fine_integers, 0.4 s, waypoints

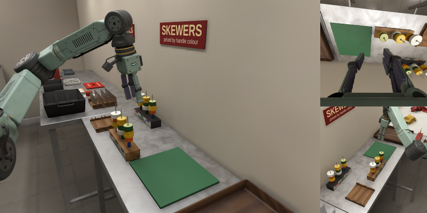R 662 72 267, 18 1 -98, -3 100 0, 50. Camera 359 -573 489, 50 79 -35, 84 -54 0
66229,7234,26743,-414,29641,71,5048

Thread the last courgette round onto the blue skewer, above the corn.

66454,6656,26926,-432,29632,63,5049
